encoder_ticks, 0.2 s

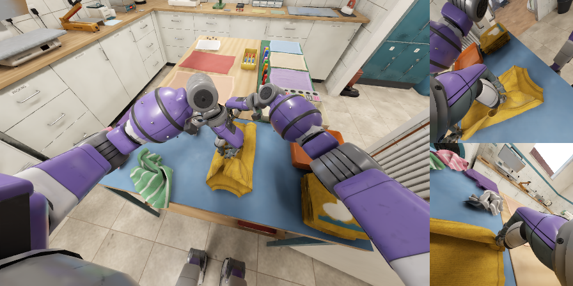R joints 73 9 -52 54 77 -53 -45, 602 53 42, 8 18 -98, 38 90 19, 0, tips 14 42 125, 21 49 125, 4 52 126, -13 47 122. L joints 61 30 -49 115 69 -93 -25, 378 42 98, 0 20 -98, 0 98 20, 0, tips 16 -44 122, 21 -58 125, 4 -54 124, -13 -52 122. Torso joints 496. Base. Camera 121 16 501, 58 13 -80, 21 -98 0
2874,2151,1455,2659,2922,1443,1535,0,14,42,125,21,49,125,4,52,126,-13,47,122,2742,2391,1494,3353,2832,994,1763,0,16,-44,122,21,-58,125,4,-54,124,-13,-52,122,496,0,0,2048

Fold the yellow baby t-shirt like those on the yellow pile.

2863,2157,1472,2655,2948,1445,1490,0,17,61,117,19,39,121,5,46,123,-13,48,122,2756,2357,1466,3335,2811,984,1767,0,16,-53,118,21,-49,122,5,-52,123,-13,-52,122,496,0,0,2048
